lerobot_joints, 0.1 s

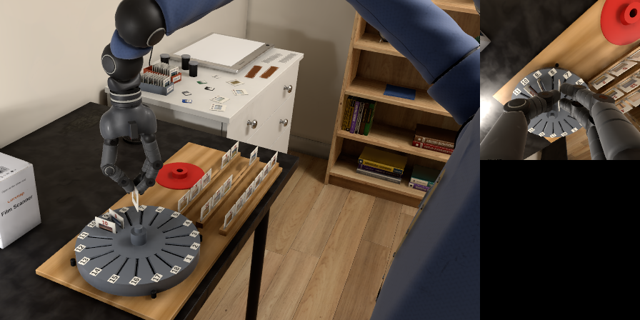R joints 124 6 -118 98 -60 35 -56, 707 122 125, -8 2 -100, -53 -85 3, 0, tips 0 -10 176, 15 9 178, -15 9 178. Torso joints 460. Camera 64 755 700, 45 -74 -50, -83 -55 7
{"j1.pos": 124.0, "j2.pos": 6.2, "j3.pos": -117.9, "j4.pos": 97.5, "j5.pos": -60.4, "j6.pos": 35.0, "j7.pos": -56.3, "grip.pos": 0, "thumb_x.pos": 0.0, "thumb_y.pos": -10.4, "thumb_z.pos": 176.0, "index_x.pos": 15.2, "index_y.pos": 9.2, "index_z.pos": 177.6, "middle_x.pos": -15.2, "middle_y.pos": 9.4, "middle_z.pos": 177.5, "t1.pos": 460.1}

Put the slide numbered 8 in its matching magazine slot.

{"j1.pos": 122.9, "j2.pos": 5.2, "j3.pos": -118.1, "j4.pos": 96.7, "j5.pos": -59.5, "j6.pos": 34.1, "j7.pos": -57.8, "grip.pos": 0, "thumb_x.pos": 0.0, "thumb_y.pos": -0.4, "thumb_z.pos": 171.3, "index_x.pos": 15.2, "index_y.pos": 1.9, "index_z.pos": 173.8, "middle_x.pos": -15.2, "middle_y.pos": 2.1, "middle_z.pos": 173.8, "t1.pos": 460.1}
